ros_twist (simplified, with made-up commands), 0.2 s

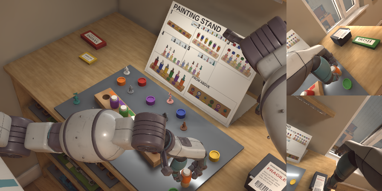R 705 -207 400, 12 1 -99, 99 -10 12, 119, tips 21 -14 152, 30 130 154, 6 130 155. L 558 -78 65, 0 0 -100, -97 26 0, 25, tips 21 -34 153, 34 -79 155, 9 -80 154. Camera 55 -473 997, 46 55 -70, 76 -64 0

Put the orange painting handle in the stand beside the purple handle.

right_twist: {linear: {x: 0.000, y: 0.000, z: 0.000}, angular: {x: 0.00, y: 0.00, z: 0.00}}
right_gripper: {position: 0.119}
right_thumb: {thumb_x: 0.000, thumb_y: 0.000, thumb_z: 0.000}
right_index: {index_x: 0.000, index_y: 0.000, index_z: 0.000}
right_middle: {middle_x: 0.000, middle_y: 0.000, middle_z: 0.000}
left_twist: {linear: {x: 0.000, y: 0.000, z: 0.000}, angular: {x: 0.00, y: 0.00, z: 0.00}}
left_gripper: {position: 0.008}
left_thumb: {thumb_x: 0.005, thumb_y: -0.056, thumb_z: -0.014}
left_index: {index_x: -0.001, index_y: 0.023, index_z: -0.005}
left_middle: {middle_x: 0.000, middle_y: 0.020, middle_z: -0.005}
